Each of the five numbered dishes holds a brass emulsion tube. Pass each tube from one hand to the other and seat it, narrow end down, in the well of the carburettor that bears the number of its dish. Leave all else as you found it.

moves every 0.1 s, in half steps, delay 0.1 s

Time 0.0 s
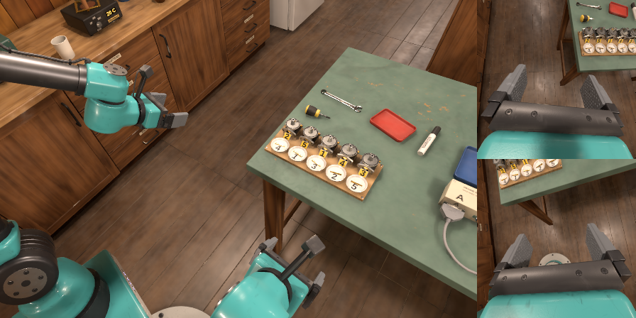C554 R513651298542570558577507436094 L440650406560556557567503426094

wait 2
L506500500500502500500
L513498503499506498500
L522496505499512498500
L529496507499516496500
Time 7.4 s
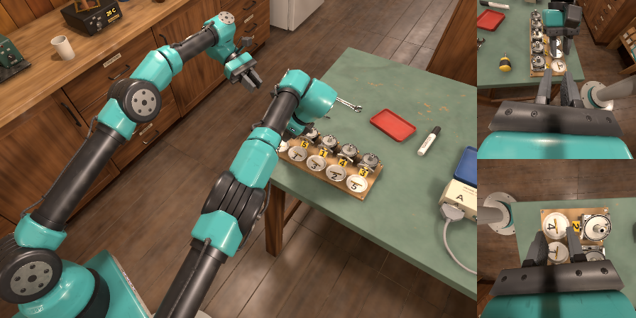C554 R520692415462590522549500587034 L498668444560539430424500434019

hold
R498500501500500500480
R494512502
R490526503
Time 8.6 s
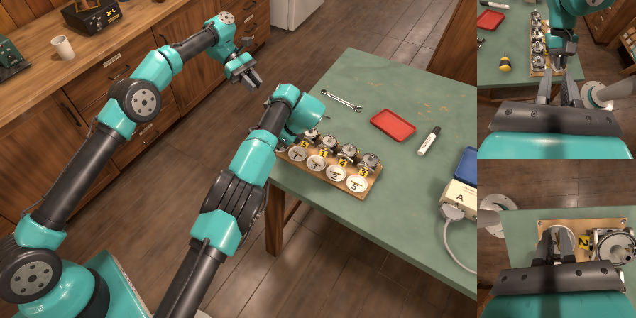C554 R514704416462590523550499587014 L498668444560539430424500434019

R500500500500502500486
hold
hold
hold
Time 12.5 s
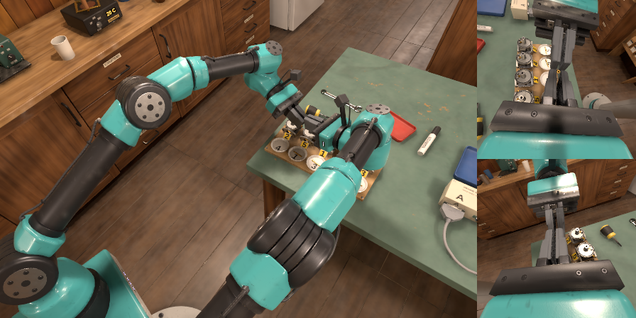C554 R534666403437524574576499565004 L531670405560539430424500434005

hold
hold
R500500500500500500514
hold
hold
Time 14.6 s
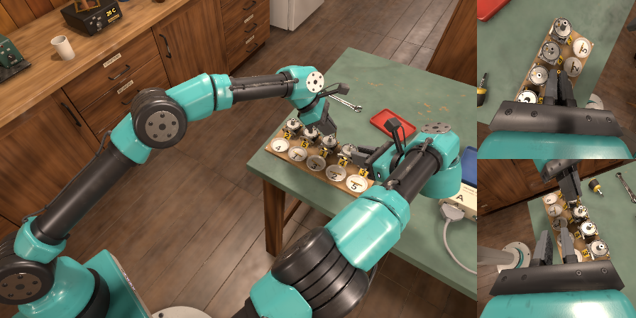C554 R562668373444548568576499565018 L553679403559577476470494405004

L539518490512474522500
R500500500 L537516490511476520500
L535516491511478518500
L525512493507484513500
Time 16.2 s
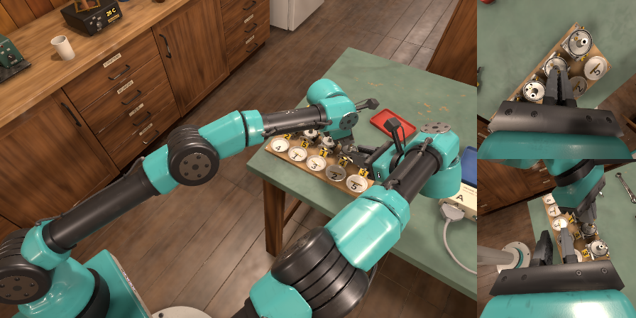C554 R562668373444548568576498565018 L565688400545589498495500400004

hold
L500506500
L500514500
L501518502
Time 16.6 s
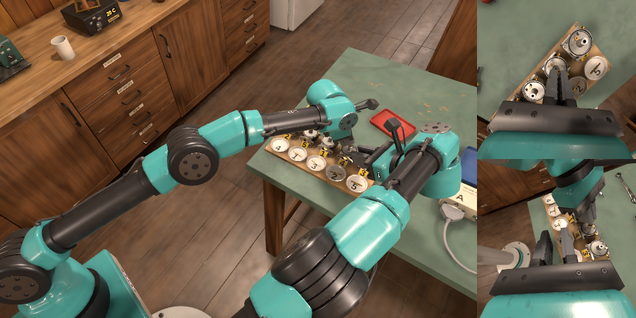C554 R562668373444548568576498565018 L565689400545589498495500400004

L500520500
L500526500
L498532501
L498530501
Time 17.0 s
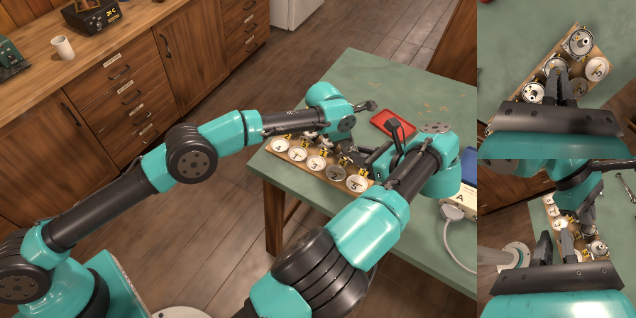C554 R562668373444548568576498565018 L565691400547588498495500400005

hold
hold
L500504500
L498498501
hold
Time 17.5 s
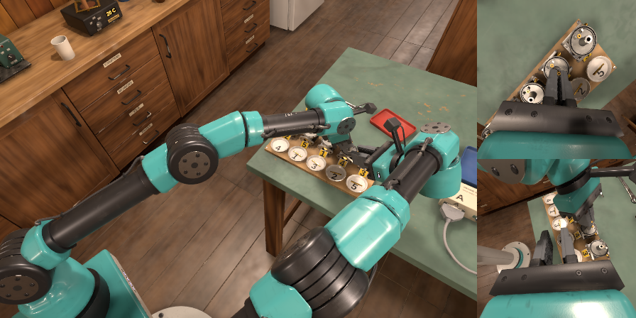C554 R562668373444548568576498565018 L565692400546589498495500400004

L496500501
L496502501
L496504501
L498506501
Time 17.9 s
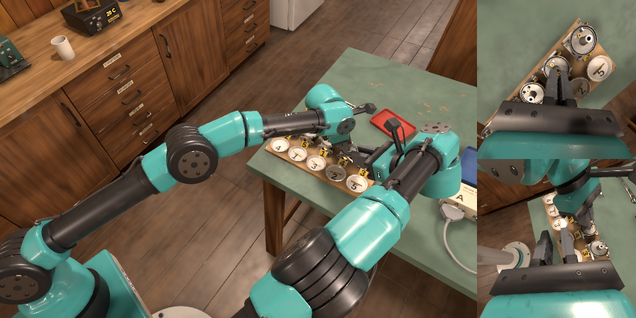C554 R562668373444548568576498565018 L565693400546589498495500400004

L498506501
L500506500
L500506500
hold
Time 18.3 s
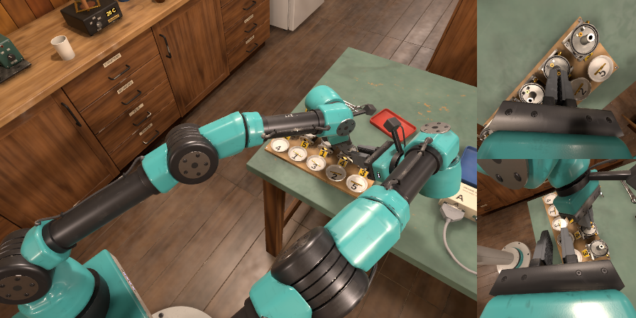C554 R562668373444548568576498565018 L565694400545589498495500400004

hold
L501504502500500500512
hold
L500502500
hold
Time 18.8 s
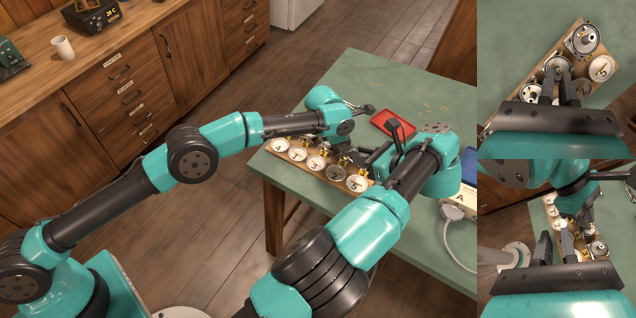C554 R562668373444548568576498565018 L565694401546589498495500400016

L494488500
L482474503500502500500
L466468505500512500500
L453482508498526499500
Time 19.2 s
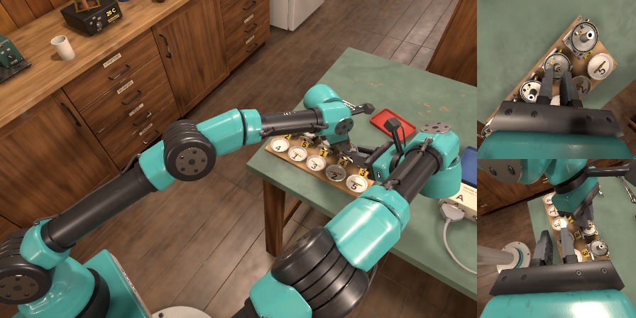C554 R562668373444548568576498565018 L563691400546589498495500400016

L445492510498534499509
L442500509499538498500
R494500508 L442502509499538498500
R483500521 L443502511498538499500
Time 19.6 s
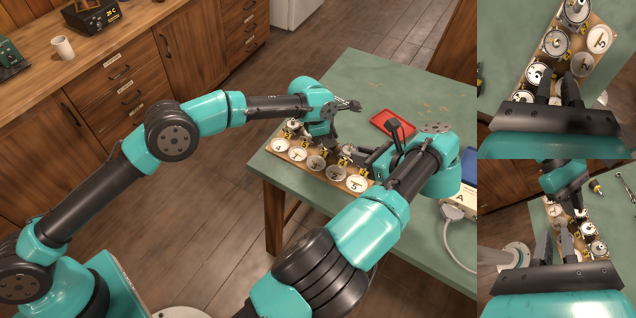C554 R562668373444548568576498565018 L552689402545588487472500404024

R465500540 L443502511498538499500
R451500558 L443504511498538499500
R448498561500498500500 L443510511498538499500
R459500548 L443516511498538499500
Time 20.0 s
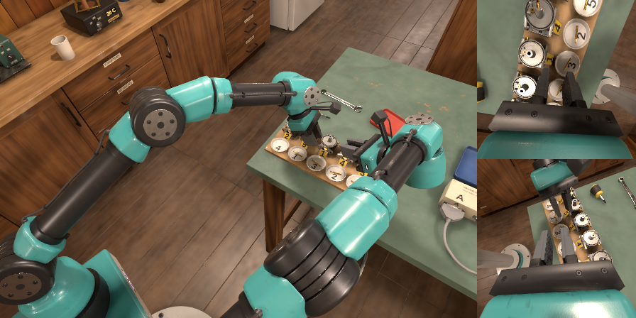C554 R555668381444548568576498565018 L539690404541587474446500416025

R477500529 L451526509498530499500
R489500513 L469538506498520501500
L484534502500510500500
hold
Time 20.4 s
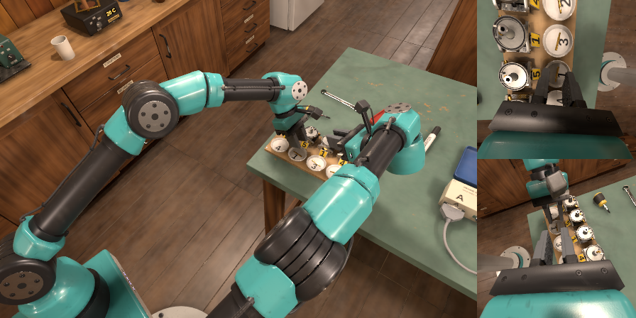C554 R549668388443548567576499565018 L529695406535587465429500430025

L500502500
hold
hold
L506518492500500500489
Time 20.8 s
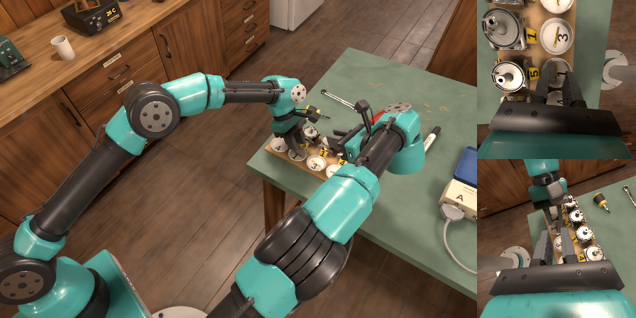C554 R549668388443548567576499565018 L529698406535587464428500431025

L511534485
L511534485500502500500
L508522490
L505512495
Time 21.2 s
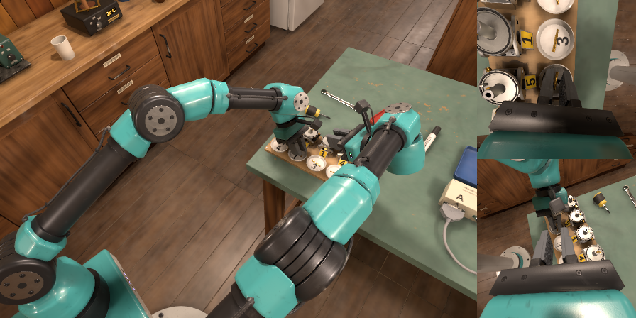C554 R549668388443548567576499565018 L531703404534587464427500431014

L501504498
hold
L500500500500500500486
hold
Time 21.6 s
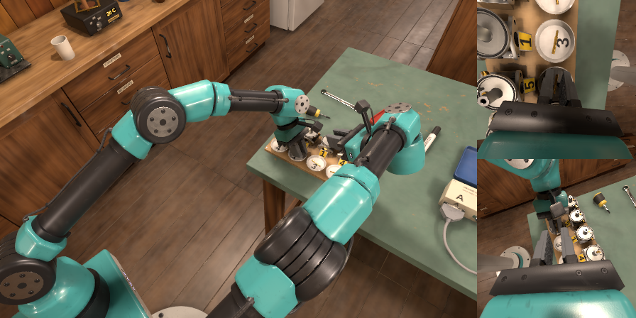C554 R549668388443548567576499565018 L531705403535587464427500431013

hold
hold
hold
hold
L502480499498500499500
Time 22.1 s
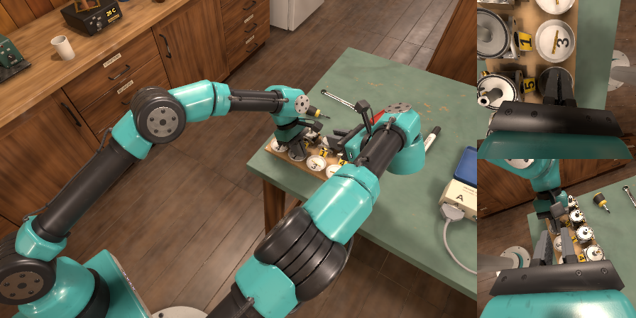C554 R549668388443548567576499565018 L531705403535587464427500431003

L502458499495500495500
L507442496489500488500
L511438495481502482500
L513440493474502478500
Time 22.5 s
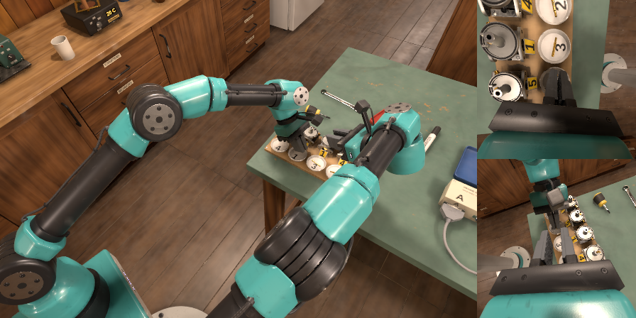C554 R549668388443548567576499565018 L532697402538584460427501431003

L514450492471502477500
L514452492471502475500
L514454492471502475500
L514452492473502474500
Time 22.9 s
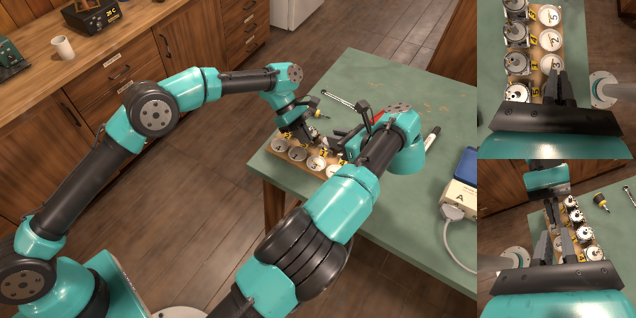C554 R549668388443548567576499565018 L535685401550567445426500432004

L515452494473502474500
R494500508 L513450495471502475500
R488502516 L513452495471502477500
R484502519 L511454495474502478500
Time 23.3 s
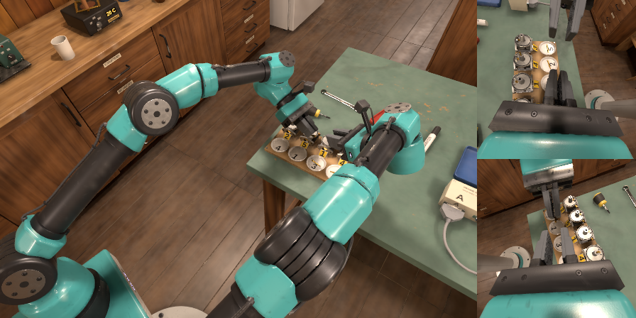C554 R549668389443548567576499565018 L538674399560543433425500434004

R486502516499502498500 L508462498478502479500
R490500511 L504478499486500487500
L502492499
R500500500
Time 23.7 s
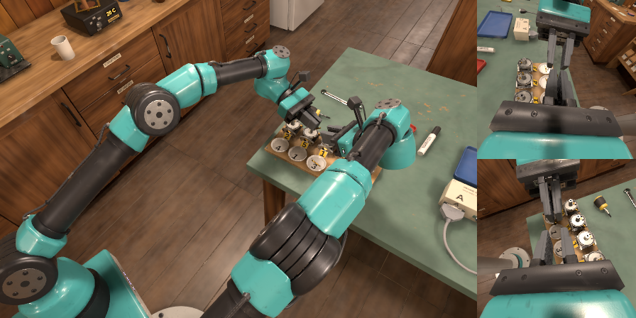C554 R546669392444548567576498565018 L539666398564524427425501434004

hold
R499500502500500500496
R494506510
R488512518
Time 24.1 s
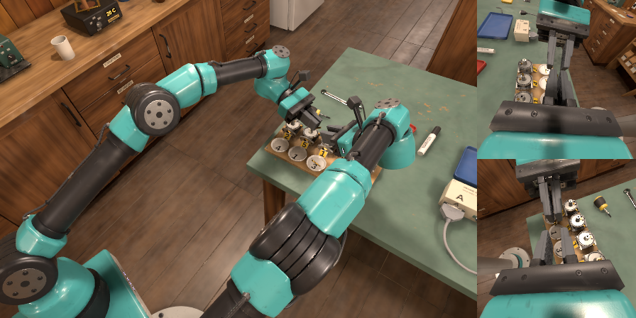C554 R546669392444548568576498565014 L540666398564524427425501434004

R486514518
R491510513
R496506507
hold
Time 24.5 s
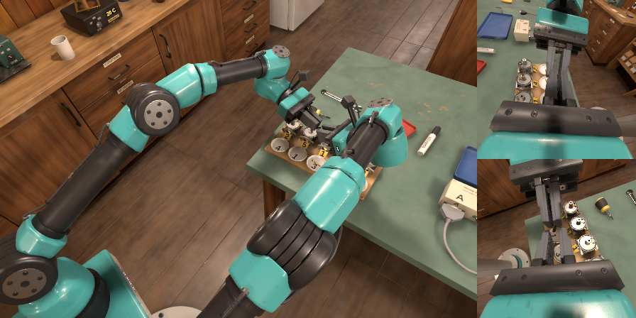C554 R543671395444548567576498565014 L540666398564524427425501434004

hold
R498500501501500502486
hold
R500500500
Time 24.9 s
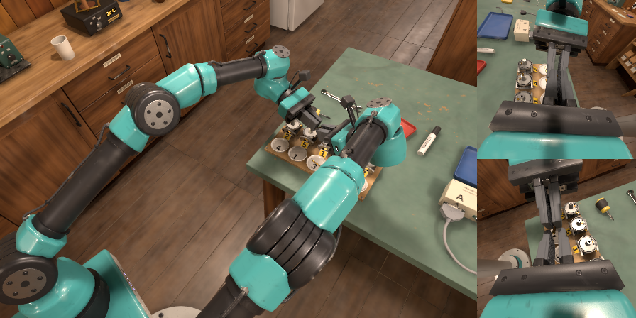C554 R543671396444548568576498565006 L540666398564524427425501434004

hold
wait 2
L500500500500500500514
hold
hold
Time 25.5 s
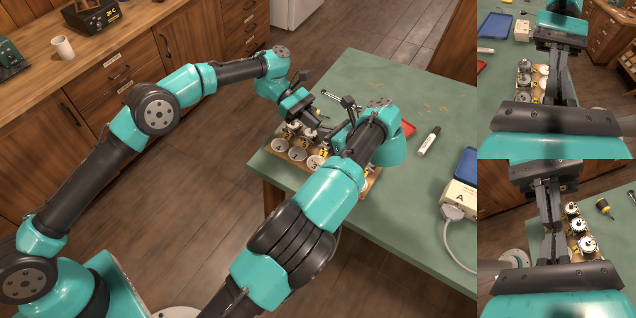C554 R543671396444548567576498565004 L540666398564524427425501434006

hold
R505498497498502499500 L493498506
R515492488493506498500 L482494519
R520494489489510497500 L469490539
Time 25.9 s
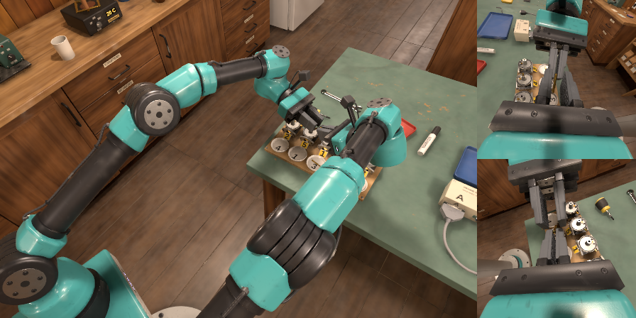C554 R544671396444548568577499564004 L539666399564524427425501434018

R518504499482518494500 L460486560498500499500
R515512509477522492500 L452484577498500499514
R512516513477524490500 L452486579498500499500
R510518514475524492500 L458488569498500499500
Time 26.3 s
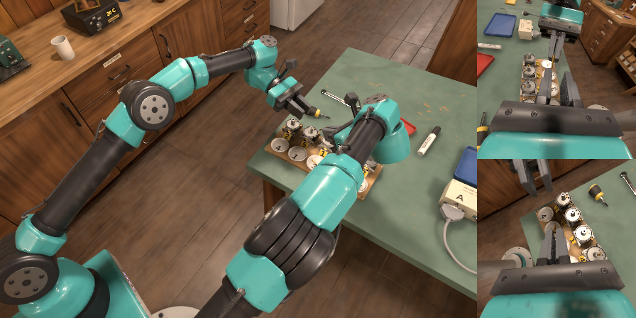C554 R548671395454558567584503554004 L531663411564523427425501434018

R510518514475524492500 L468490552498500499500
R510518514475524492500 L481494530
R510520516475524492500 L493498512499500498500
R510518514475524490500
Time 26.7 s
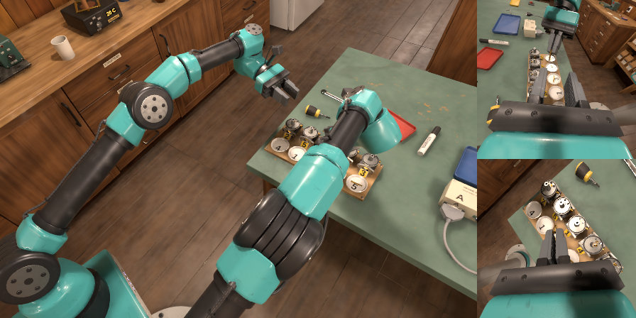C554 R550675398470572562592506538004 L523661422565521427425500434032

R510516514475524490500
R512516513475524492500
R512518513475524492500
R509518512477524490500
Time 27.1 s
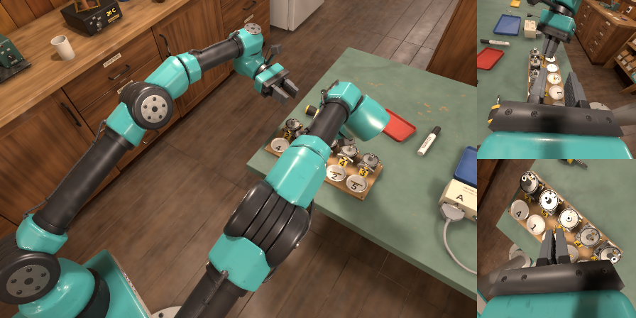C554 R552679401485584552598506519004 L523661422565521427425501434032

R509516512477524490500
R509516510475522492500
R509514510478522493500
R504510509484516494500
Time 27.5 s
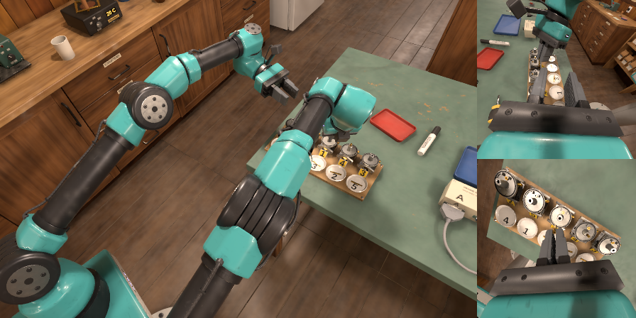C554 R554682403498593538600502501004 L523661422565521427425501434032

hold
hold
hold
hold
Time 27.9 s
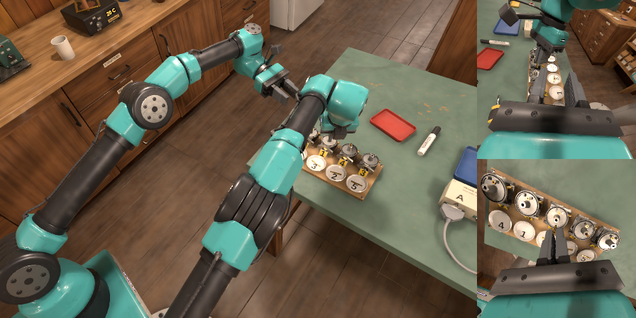C554 R555683405503595531600499493004 L523661422565521427425501434032

R504506507
R505512513
R503516510 L501500502
R501512504499500498500
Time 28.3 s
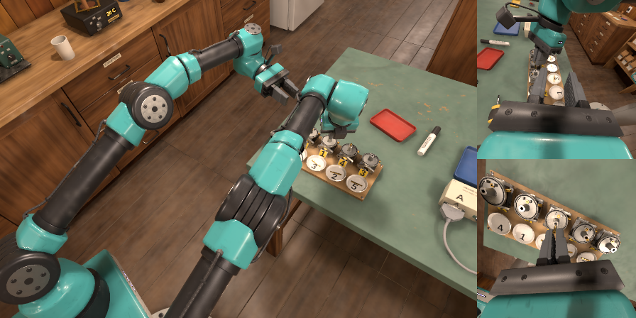C554 R556685406503595531600499494004 L523661422565521427425501434032

R500514500
R498512501
R500506500
R500502500
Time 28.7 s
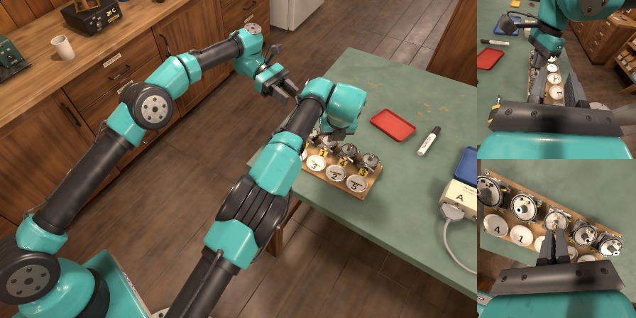C554 R556687406504595531600498494004 L524661423565521427425501434032

hold
hold
R500506500
R500514500
R500520500
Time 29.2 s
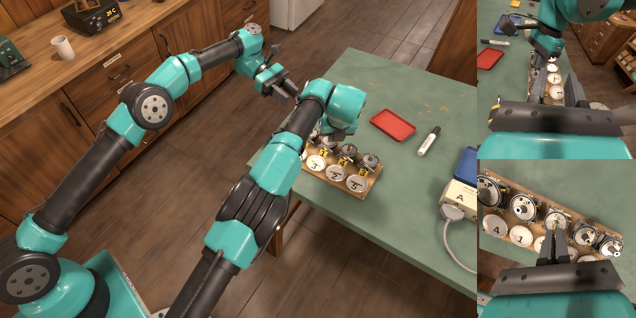C554 R556688406504595531600498494004 L524661423565521427425501434032

R500520500
R502524499
R502518499
hold
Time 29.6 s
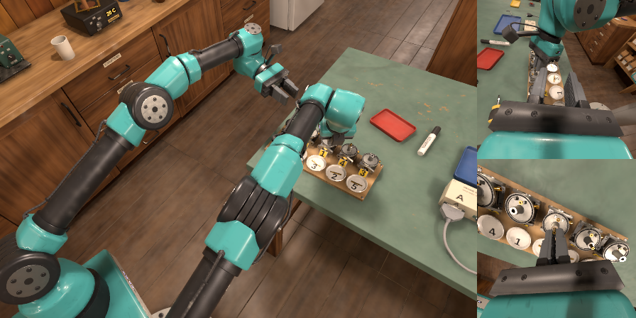C554 R555692406503595531600499494004 L523661423565521427425501434032

hold
hold
R502502499500500500512
hold
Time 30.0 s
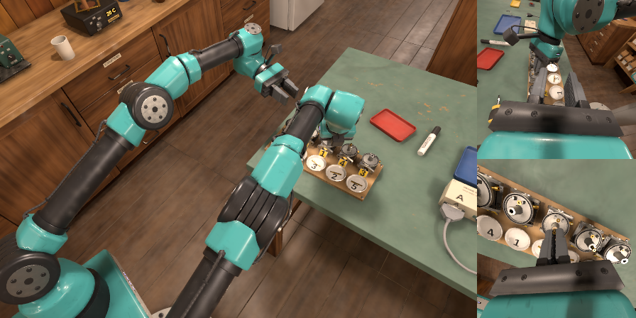C554 R555693406503595531600499494004 L524661423565521427425501434032

hold
hold
R498490499
R496476493
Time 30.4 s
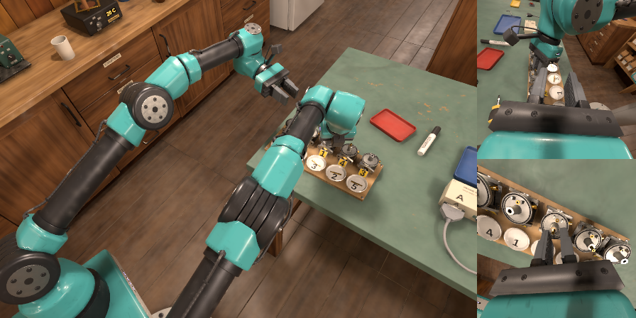C554 R556693406503595531600499494016 L524661423565521427425501434032

R493474487500490500500
R488486485498478501500
R483500484498470501509
R481510484498466501500
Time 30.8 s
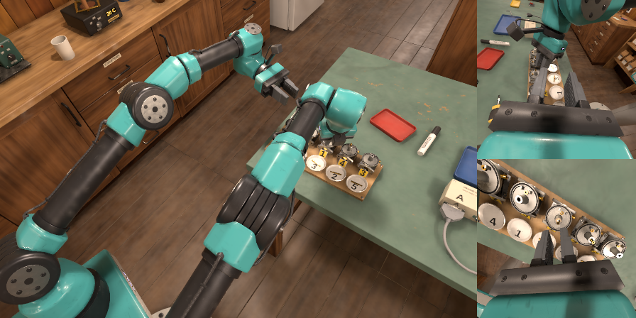C554 R554690404500595530600499505016 L524661423565521427425501434032

R484514486498466501500
R482516486498466501500
R481514484500466500500
R482516486500468500500
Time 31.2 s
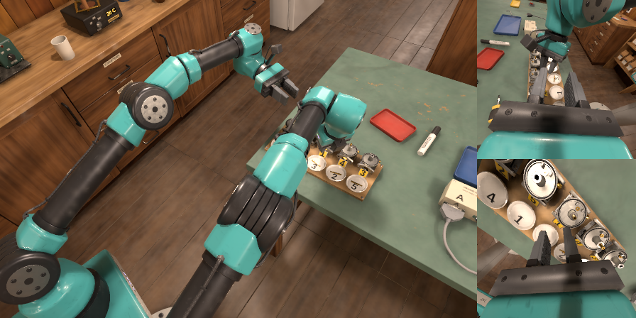C554 R550693400493596528595498530025 L524661423565521427425501434032

R482516486498468501500
R482516486498466501500
R482516486498468501500
R484514488498472501500
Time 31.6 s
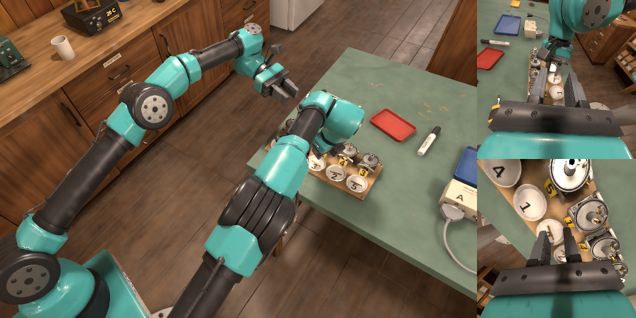C554 R546696397487596525585498553025 L524661423565521427425501434032

R487510491500480500500
R495504495500490500500
hold
hold
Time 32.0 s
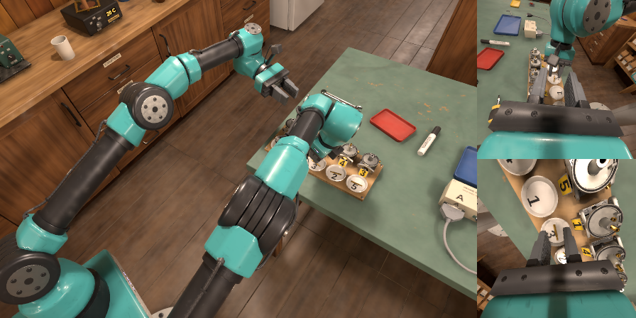C554 R544698396484596522578498563025 L524661423565521427425501434032

hold
R495520503499500498489
R489536505
R489536505
R495524503500502500500
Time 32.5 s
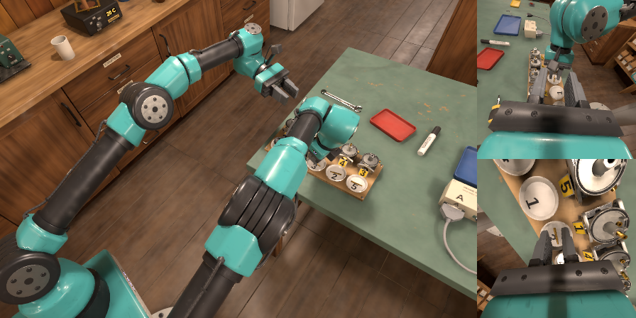C554 R543702396485596522578498563015 L524661423565521427425501434032

R499514502
hold
hold
R500498500500500500486
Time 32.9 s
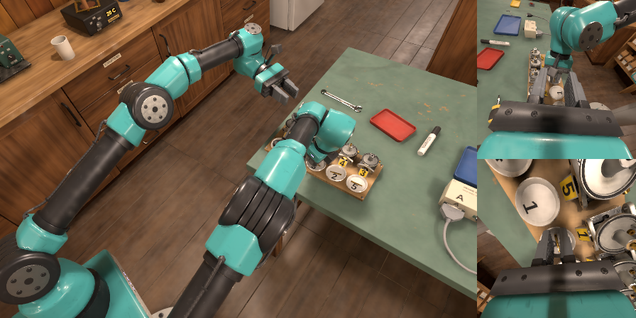C554 R542705397485596522578498562014 L524661423565521427425501434032

hold
hold
hold
hold
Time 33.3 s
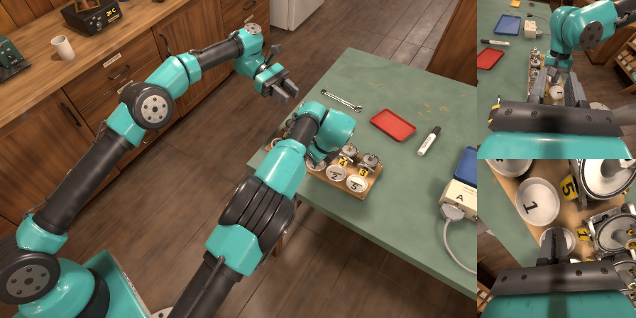C554 R542705397485596522578498562004 L524661423565521427425501434032

hold
R500482500501500502500
R502460499503500503500
R506446498513498511500
R509448494522498519500
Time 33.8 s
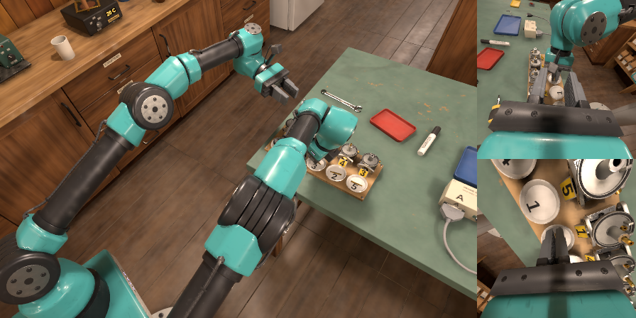C554 R542701397484596523578498562003 L523661423565521427425501434032

R514454490526500522500
R514460490529500523500
R514464492529498523500
R514462490529498523500 L501500498
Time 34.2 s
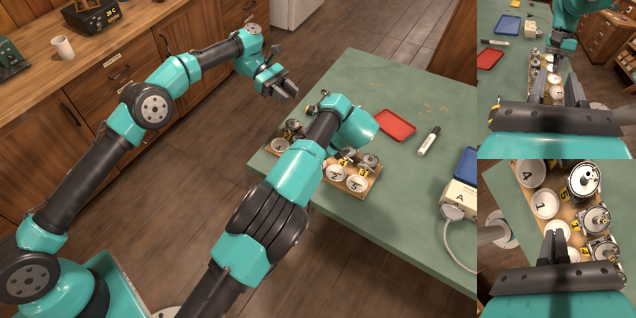C554 R544691395470587539578499563003 L524661423565521427425501434032

R514464490529498525500 L511500487
R514462490529500525500 L523500471
R514464490529500523500 L541500452
R515460488529500523500 L554498436
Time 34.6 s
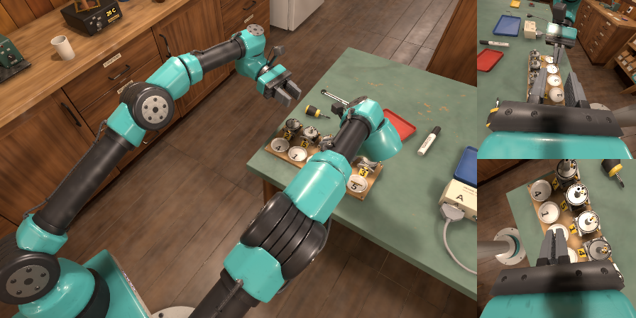C554 R547683393455570556577499563003 L526661420565521427425501434032

R517462487529498523500 L560500430
R515462488529498523500 L560500430
R515462488529498523500 L562500430499500498500
R515462488529500523500 L557500433
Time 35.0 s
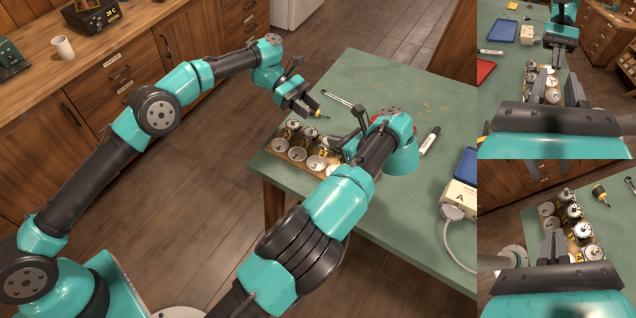C554 R551674390444548568577499564003 L539661405565521426425501434032

R516464490526500522500 L544500447
R514470490523498519500 L532498463
R509482494514498513500 L516500481
R503496497505500505500
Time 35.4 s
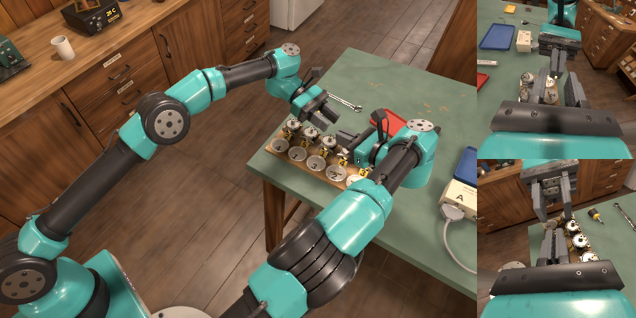C554 R554666388438525574576498564003 L549661394565520426425501434032

hold
hold
L509504487501500502482
L518508475
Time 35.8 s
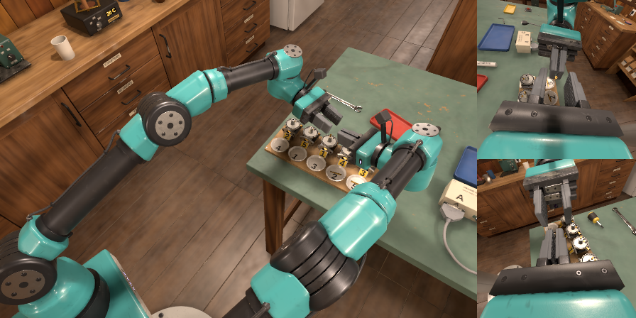C554 R554666388437521575576498564003 L549661393565520426425501434032

L520508474
L514506482
L508502490
hold
